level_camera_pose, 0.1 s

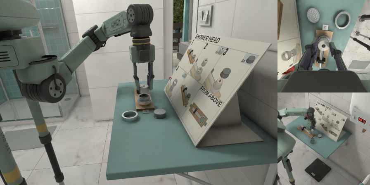R 5 226 627, 0 100 0, -98 0 -19, 35. Camera 327, -2 38 92, 100 6 0
R501556407500600500402500481035

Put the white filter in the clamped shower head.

R501559409500600500402500479000
